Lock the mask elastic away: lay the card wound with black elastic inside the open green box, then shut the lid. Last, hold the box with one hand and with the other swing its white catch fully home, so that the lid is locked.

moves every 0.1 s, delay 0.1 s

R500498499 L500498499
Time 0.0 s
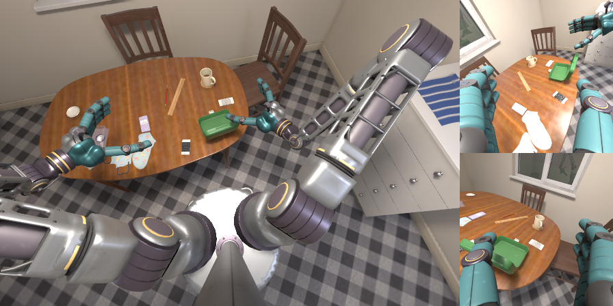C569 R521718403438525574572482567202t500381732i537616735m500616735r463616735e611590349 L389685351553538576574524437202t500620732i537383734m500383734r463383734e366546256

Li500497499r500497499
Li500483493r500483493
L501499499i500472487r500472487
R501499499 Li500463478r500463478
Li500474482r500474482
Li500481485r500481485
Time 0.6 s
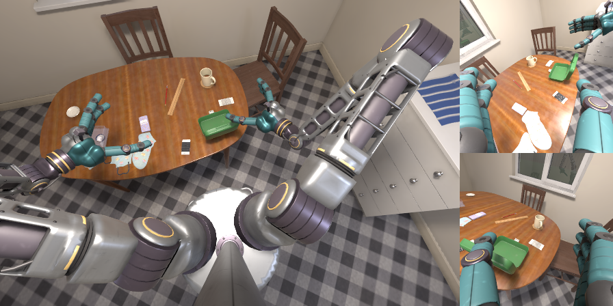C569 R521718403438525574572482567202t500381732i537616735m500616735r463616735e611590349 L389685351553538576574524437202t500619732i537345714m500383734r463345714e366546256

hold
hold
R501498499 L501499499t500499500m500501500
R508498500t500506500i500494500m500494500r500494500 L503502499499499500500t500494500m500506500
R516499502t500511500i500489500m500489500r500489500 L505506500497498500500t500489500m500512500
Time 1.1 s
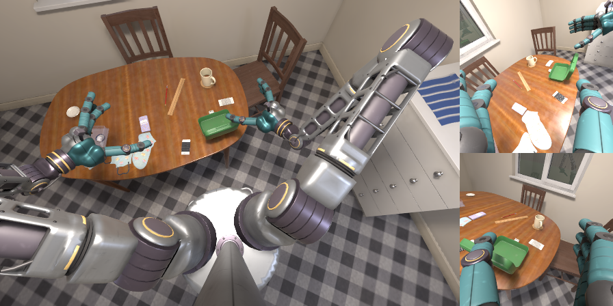C569 R522718403438525574572482567202t500382732i537615735m500615735r463615735e612590348 L389685351553538576574524437202t500618732i537336707m500386735r463336707e366546256

R528499504t500511500i500489500m500489500r500489500 L506509501496497501500t500489500m500512500
R536499505t500509499i500489499m500489499r500489499 L507510502495497501500t500491500m500511500
R540498505t500507499i500489499m500489499r500489499 L509513502494496501500t500493500m500511500
R538498505t500506500i500489500m500489500r500489500 L511516502492496502500t500494500m500511500
R531499504t500507500i500488500m500488500r500488500 L511518503492495502500t500494499m500511499
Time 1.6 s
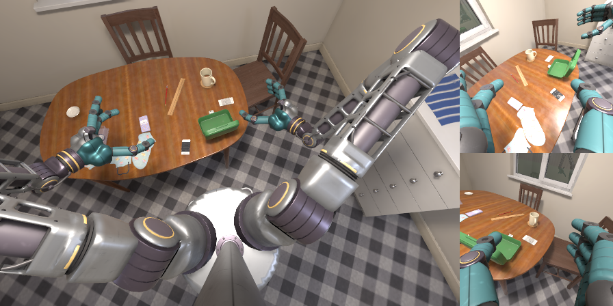C569 R540718406437526574572482567169t500397732i537595734m500595734r463595734e617586342 L393693353547546575578518440170t500603733i537336707m500405735r463336707e367546259

R521498503t500508500i500487500m500487500r500487500 L511519503491495502500t500493499m500511500
R510498501t500508500i500488500m500488500r500488500 L512520503491495502500t500492499m500512500
Rt500509499i500488500m500488500r500488500 L512520503491495502500t500491500m500513500
Rt500509499i500488500m500488500r500488500 L512520503491495502500t500491500m500512500
Rt500510500i500488500m500488500r500488500 L511520503491494502500t500491500m500512500
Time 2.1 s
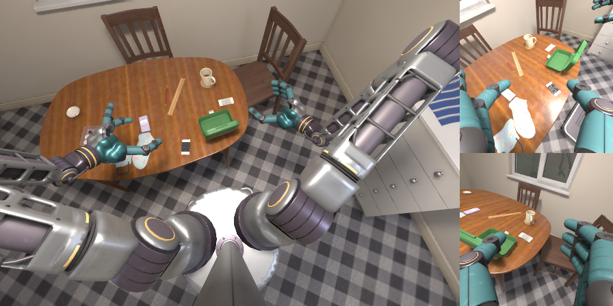C569 R545718407438525574572482567138t500410732i537576734m500576734r463576734e618585340 L399706355539559571583511445140t500592732i537336707m500424734r463336707e368547264

Rt500511500i500488500m500488500r500488500 L512520503491495502500t500491500m500512500
Rt500512500i500488500m500488500r500488500 L512519503491495502500t500490500m500512500
Rt500512500i500488500m500488500r500488500 L512519503491495502500t500490500m500512500
Rt500512500i500488500m500488500r500488500 L512520503491494502500t500489500m500512500
Rt500511500i500488500m500488500r500488500 L511520503491495502500t500489500m500512500
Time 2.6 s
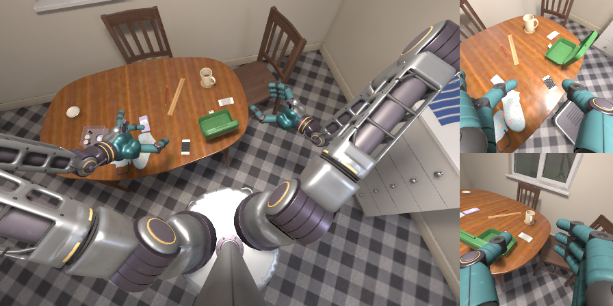C569 R545718407438525574572482567103t500426732i537557734m500557734r463557734e618585340 L405718357531571564588504453108t500578732i537336707m500442734r463336707e370549274

Rt500512500i500488500m500488500r500488500 L511520503491495502500t500490500m500512494
Rt500512500i500489500m500489500r500489500 L511520504491495502500t500490500m500512487
Rt500512500i500495500m500495500r500495500 L512520504491495502500t500488500m500512480
Rt500512500i500496500m500496500r500496500 L511520504491494502500t500488500m500504490
Rt500512500 L511520504491494503500t500488500m500503492
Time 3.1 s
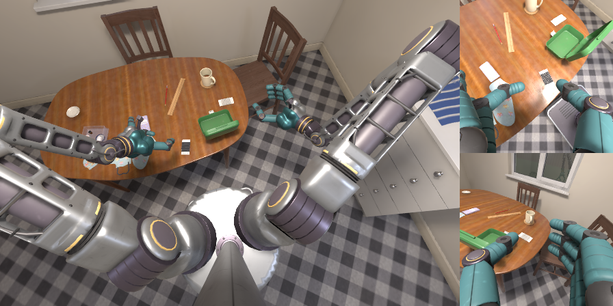C569 R545718407438526574572482567073t500443732i537544734m500544734r463544734e618585340 L411731359524581554592498462072t500562732i537336707m500462716r463336707e376552289

Rt500512500 L511520504492495503500t500488496m500501496
Rt500505499i500497500m500497500r500496500 L511521504492495503500t500488490
Rt500501500i500499500m500499500r500499500 L511522504491494503500t500489485
Rt500503500i500499500m500499500r500499500 L511521505491494503500t500493488e539508541
Rt500511498i500496499m500496499r500496499 L511521504492494503500t500495490e544509542
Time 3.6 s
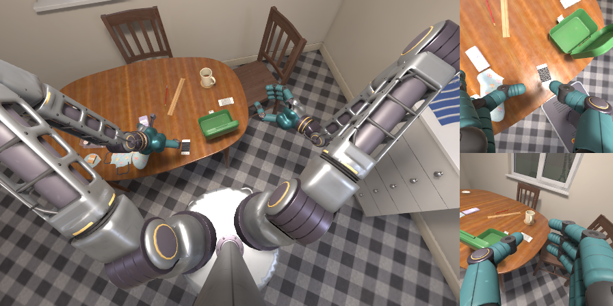C569 R545718407438526574572482567061t500452732i537542734m500542734r463541734e618585340 L417744361517589542596495472053t500544719i537336707m500463712r463336707e390556308

R500498499t500502500i500501500m500501500r500502500 L510522505492494503500t500498493e549511542
Rt500500501 L510522505492494503500t500498498m500501500e551512540
Rt500497501 L510523505492495504500t500499504i500505505m500507498r500505505e551514537
L511523504492495504500t500501500i500499500m500499500r500499500e551516535
L510523504492494504500e548518531
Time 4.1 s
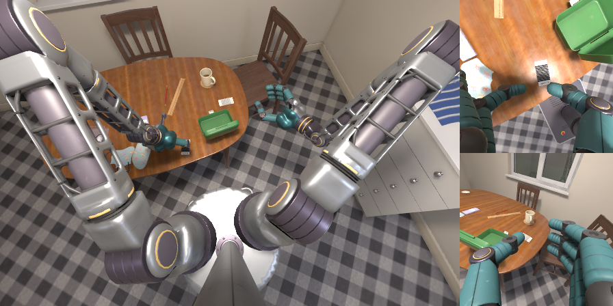C569 R545718407438525574572482567059t500455732i537542734m500542734r463543734e618585340 L423757364510595529598495483046t500540714i537338708m500466711r463338708e411564326

L509523505493494504500t500500496m500496501e548520529
L510523504493494504500i500499499r500499499e546522526
L509523504494494504500e542522523
L509522504494495504500e537523520
L507519503495496503500i500498498r500498498e531520516
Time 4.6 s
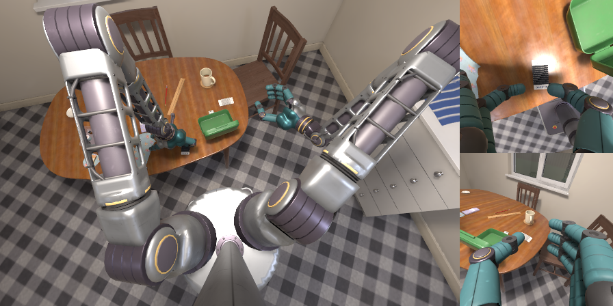C569 R545718407438525574572482567059t500455732i537542734m500542734r463543734e617585340 L428771366502599516600498495050t500540710i537337708m500462712r463338708e430574338

L505514502497497503500
L504511501498497502500
L504510500498497502500i500497497r500497497
L502505500
L501501500
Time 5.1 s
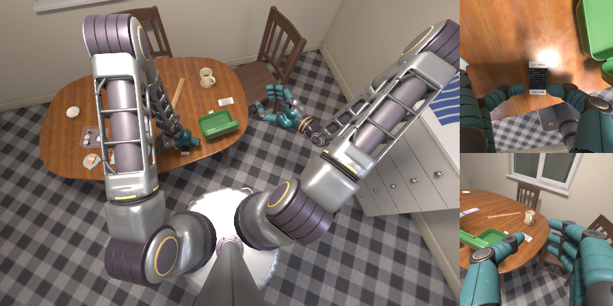C569 R545718407438525574572482567059t500455732i537542734m500542734r463543734e617585340 L430778366498599510600502501050t500540710i537338709m500462712r463338709e438581343

hold
L499498499
L499498499500500500500
hold
R499498498 L499499499
R498497498
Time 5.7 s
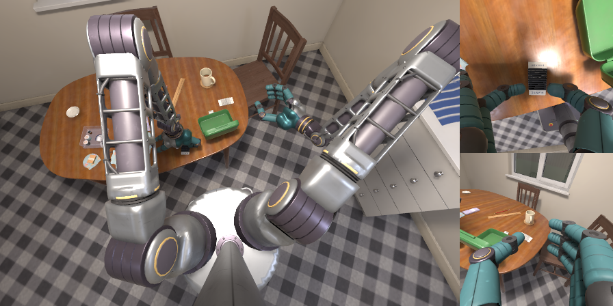C569 R545718407438525574572482567059t500455732i537542734m500542734r463543734e617585340 L430778367498599510600502501050t500540710i537339709m500462712r463339709e439581343

hold
R499497498
hold
hold
L500499499
L500501500
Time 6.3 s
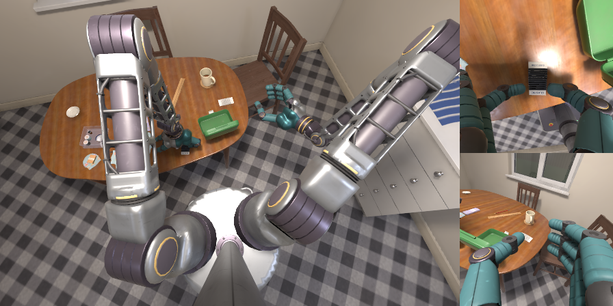C569 R545717406438525574572482567059t500455732i537542734m500542734r463543734e617584340 L430778367498599510600502501050t500540710i537339709m500462712r463339709e439581343

L499503501
L499504501
L500504500e504507504
L501503500e506507504
L501503501e505506503
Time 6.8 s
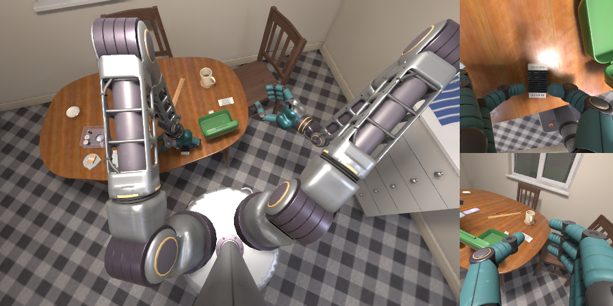C569 R545717406438525574572482567059t500455732i537542734m500542734r463543734e617585340 L431781368498599510600502501050t500540710i537339709m500462712r463339709e440584344

L500504501
L499504500
L499503500501501500500
L500503499
L500504499e505508504
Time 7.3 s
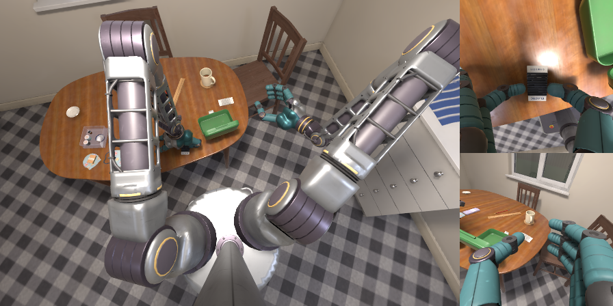C569 R545717406438525574572482567059t500455732i537542734m500542734r463543734e617584340 L431783368498599511600502500050t500540710i537339709m500462712r463339709e441586345

L500504499e505508504
L500504499e503507503
L499504498e502508503
L499504499e502507503
L499499499t500500499e498502501
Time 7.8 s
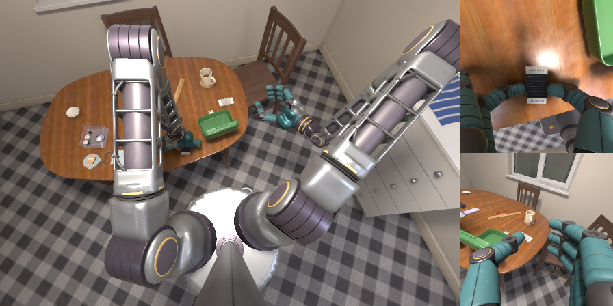C569 R544718406438525574572482567059t500455732i537542734m500542734r463543734e617585340 L431786368498599511600502500049t500540709i537339709m500462712r463339709e443589347

L499498499t500501501e498501500
Le499501500
hold
hold
hold
hold
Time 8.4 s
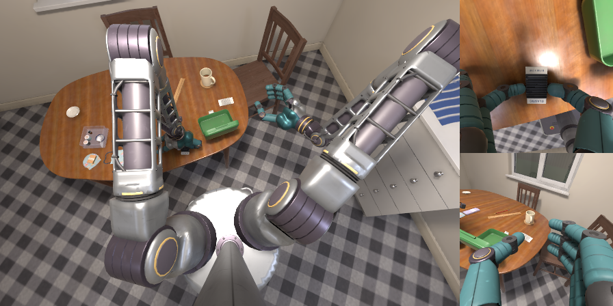C569 R545717406438525574572482567059t500455732i537542734m500542734r463543734e617584340 L431786368498599511600502500050t500540710i537339709m500462712r463339709e443589346

L499500499
hold
L499500499
hold
Lt500499500
hold
L499501499t500496498i500497497m500503498r500497497
Lt500495499m500505498
L499502499
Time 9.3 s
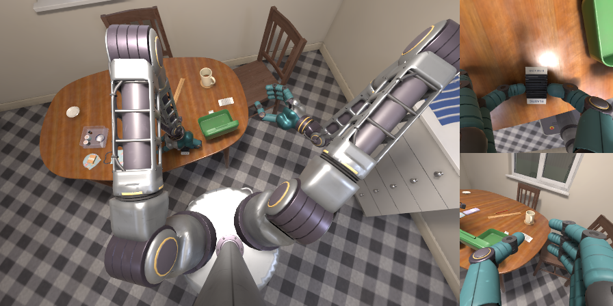C569 R544717406438525574572482567059t500455732i537542734m500542734r463543734e617584340 L431786368498599511600502500048t500539708i537339710m500463711r463339710e442589347

Lt500500499i500497497m500502500r500497497
Lt500500499i500502501m500503499r500502501
Li500505504r500505504
Lt500497500i500505504m500504499r500505504
L500501499i500502501r500505504
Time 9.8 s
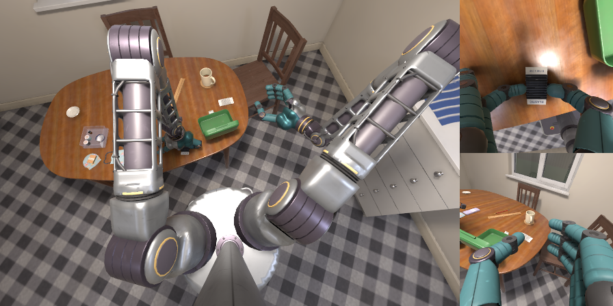C569 R545717406438525574572482567059t500455732i537542734m500542734r463543734e617584340 L431786368497599510600503500046t500538707i537349718m500464711r463344714e443589347

Li500501500r500505504
L500500499
L500496498r500504503
L501490497
L499482491
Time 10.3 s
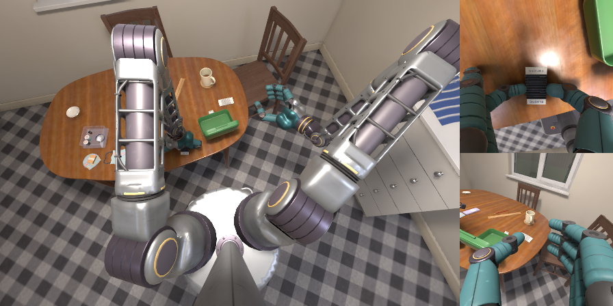C569 R544717406438525574572482567059t500455732i537542734m500542734r463543734e617584340 L431784368497599511600503500045t500538708i537357724m500464711r463352720e445588346

L496475484
L494467478500499499500i500492494r500496497
L492463478499498499500
L489463496497494500500r500495496
L488467517496491501500t500498499i500492494
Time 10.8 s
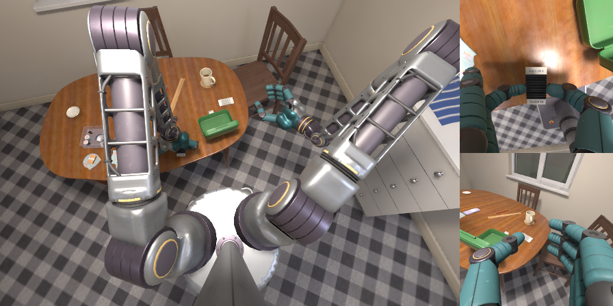C569 R544717407438525574572482567059t500455732i537542734m500542734r463543734e617584340 L427767361497599511600502504045t500537708i537356723m500464711r463353721e440571338

L490474535495489501500
L493481543495488501500
L502485546495489501500
L514488545497491500500e479515505
L526492539498493500500e493517509
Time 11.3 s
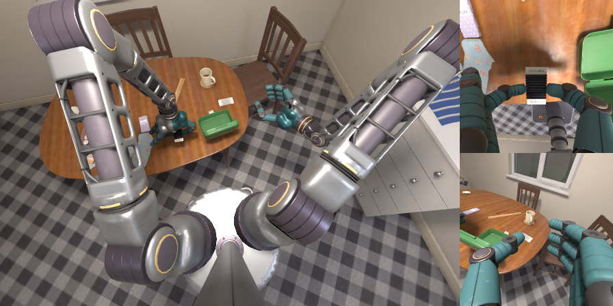C569 R545717406438525574572482567059t500455732i537542734m500542734r463543734e618584340 L428758382493600501597507524045t500537708i537354721m500465711r463354722e424570334

L533496533500495500500e510517512
L540499527501496500500e516517513
L543500524501498500500e516517513
L543501522501499500500e521517513
L543502521501498500500
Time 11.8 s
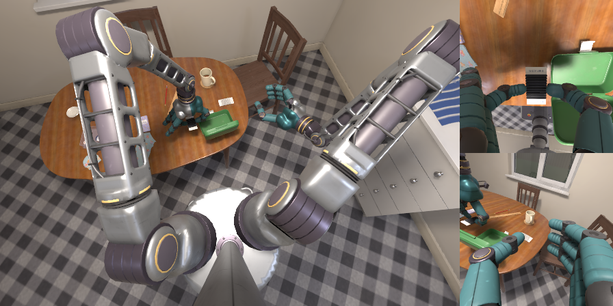C569 R545717406438525574572482567059t500455732i537542734m500542734r463543734e617585340 L448758397492600497595509531045t500537708i537354721m500465711r463354722e431578341

L543502520501498500500
L543503520501498500500e518523512
L540511515501498500500e517528513
L535520509501498500500e521529512
L523523501e519523509
